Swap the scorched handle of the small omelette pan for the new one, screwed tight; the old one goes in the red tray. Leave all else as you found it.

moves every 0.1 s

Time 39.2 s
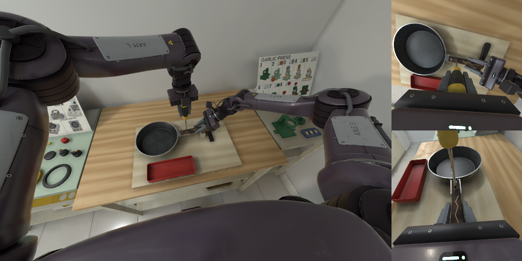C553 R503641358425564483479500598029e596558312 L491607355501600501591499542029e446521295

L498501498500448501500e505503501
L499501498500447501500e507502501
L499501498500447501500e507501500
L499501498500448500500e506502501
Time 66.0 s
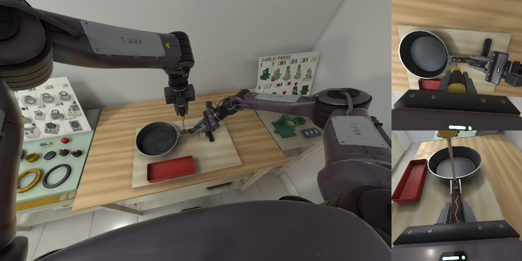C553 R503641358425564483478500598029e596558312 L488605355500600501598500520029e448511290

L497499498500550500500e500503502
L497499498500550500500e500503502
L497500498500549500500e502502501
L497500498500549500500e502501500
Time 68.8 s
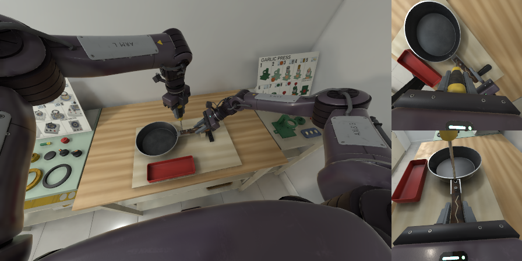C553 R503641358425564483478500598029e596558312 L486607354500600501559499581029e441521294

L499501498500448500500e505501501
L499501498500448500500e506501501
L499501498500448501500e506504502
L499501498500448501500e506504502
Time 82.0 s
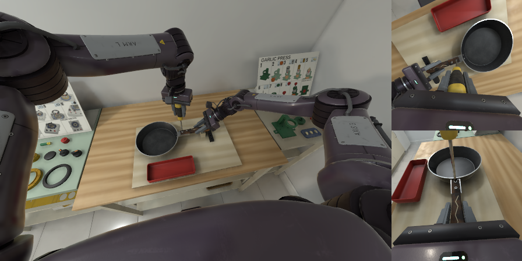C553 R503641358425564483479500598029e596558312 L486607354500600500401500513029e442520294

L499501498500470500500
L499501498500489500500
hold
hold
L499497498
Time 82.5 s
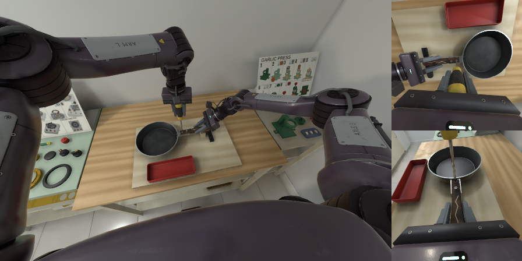C553 R503641358425564483479500598029e596558312 L486607354500600500400500495029e442522295

L499494498500504500500
L499495498500522500500e507492497
L499497498500542500500
L499498498501551500500
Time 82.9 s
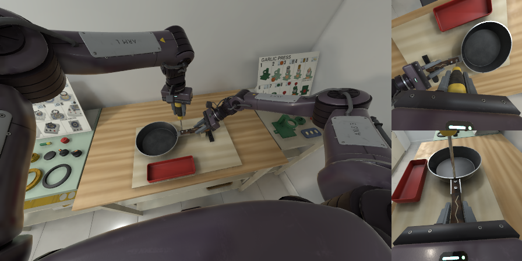C553 R503641358425564483479500598029e596558312 L486605354499600499404500528029e443518293

L499499498501552500500
L498499498500551500500e510489495
L499499498500551500500
L499499498500552500500
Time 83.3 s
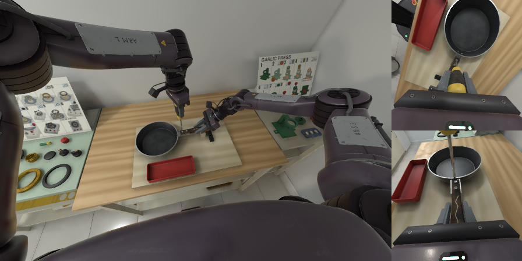C553 R503641358425564483478500598029e596558312 L486605354499600500452500588029e445513291

L499499498500552500500
L499499499501552500500e503499500
L499499499501551500500e500503502
L498499498500551500500e501502501
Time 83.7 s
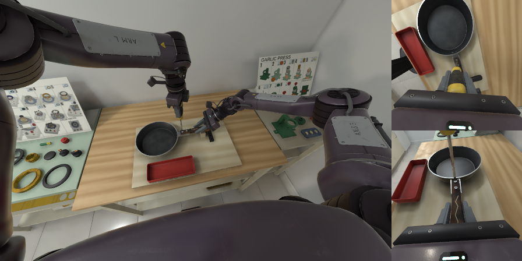C553 R503641358425564483479500598029e596558312 L486605354500600501529499596029e446511290

L498499498500552500500e502502501
L499499499500552500500e502503502
L500499499500552500500e502503502
L500499498500552500500e501503502
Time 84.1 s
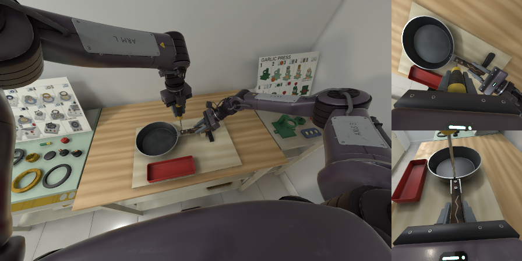C553 R503641358425564483479500598029e596558312 L485605354500600501588500547029e446511290

L499499498500552500500e501504502
L499499499500552500500
L499499499500552500500e503502501
L499499499501551500500e501504502
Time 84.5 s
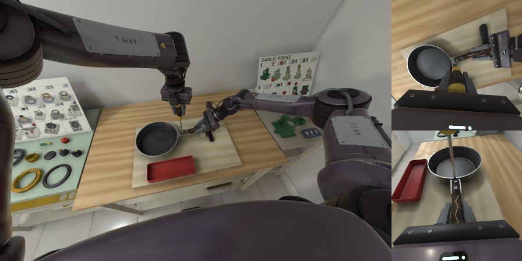C553 R503641358425564483479500598029e596558312 L486605354500600500598500479029e446510290

L498500499500551499500e502503502
L499499498500552500500e503503502
L500499498500552500500e503505503
L499499498500552500500e504504502
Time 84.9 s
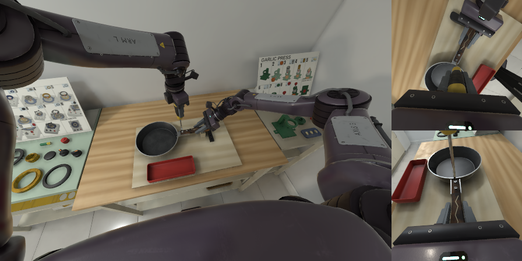C553 R503641358425564483479500598029e596558312 L486606354501600500546500411029e446511290

L499499499500552500500e504503502
L500499499500552500500e505502501
L500500498500548500500e505502501
L499502498500530500500
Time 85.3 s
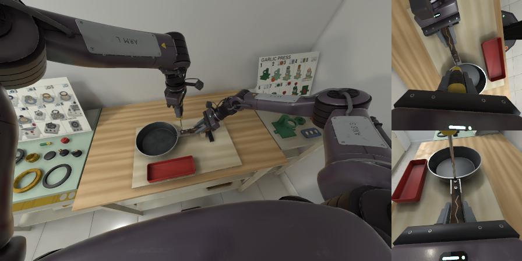C553 R503641358425564483478500598029e596558312 L486606354500600499471499404029e447511290

L499505499500507500500
L499504499500480500500
L498502498500458500500
L498502498500449500500
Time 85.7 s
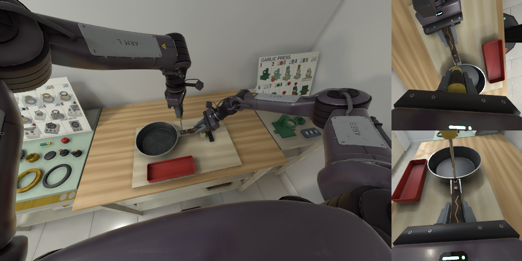C553 R503641358425564484479500598029e596558312 L486607354501600500493500400029e445513291

L498501498500447500500
L498501498500447500500
L498501498500447500500
L498501498500447500500
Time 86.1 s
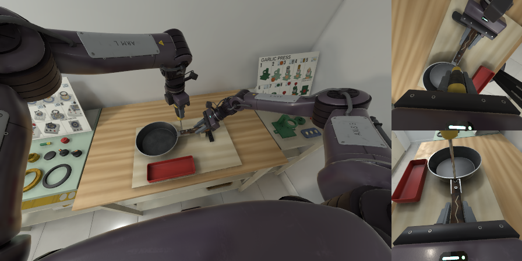C553 R503641358425564483479500598029e596558312 L486607354501600500566499425029e442519294

L498501498500447500500e499508503
L498501498500448500500e502503501
L499501498500448500500e503502501
L499501498500448501500e504502501
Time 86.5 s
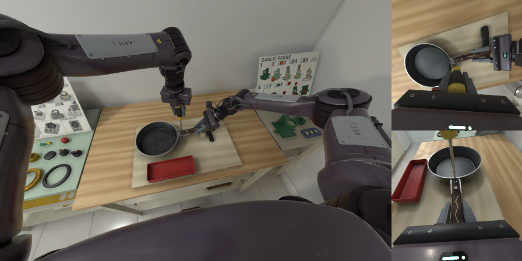C553 R503641358425564483479500598029e596558312 L485607354501600500599499484029e441520294

L499501498500448501500e504502501
L499501498500447500500e503502501
L499501498500447500500e504501501
L499501498500448500500e505501501
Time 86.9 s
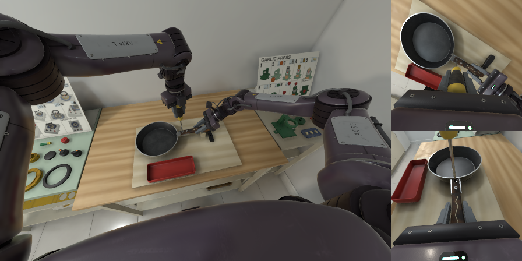C553 R503641358425564483479500598029e596558312 L485607354501600501580499560029e441520294

L499501498500448500500e504503502
L499501498500448500500e505503502
L499501498500448500500e506501501
L499501498500448500500e506501501
